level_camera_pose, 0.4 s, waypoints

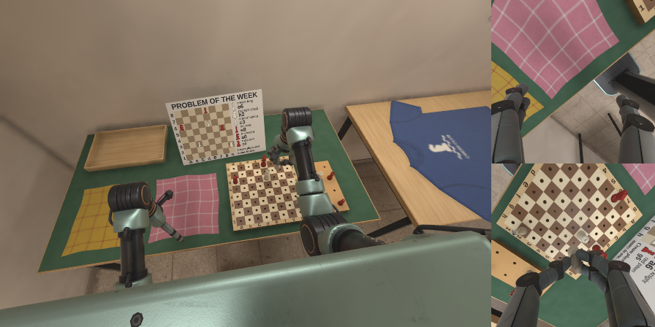R 129 645 417, -6 100 3, -80 -7 60, 5, tips 0 -10 145, 12 12 146, -12 11 146. L -276 671 180, -1 100 -1, 80 0 -61, 126, tips 0 75 145, 12 -74 147, -12 -74 147. Base. Head -9 57. Camera 828, 0 85 53, 100 1 0
R532661354494600503420493560005t500500500i500500500m500500500 L431668295499600499580500439126t500500500i500500500m500500500 B500500500 E500500

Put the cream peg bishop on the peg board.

R531660352495600504420493560000t500513493i500488495m500489495 L429668293500600500580500439126 B441573499
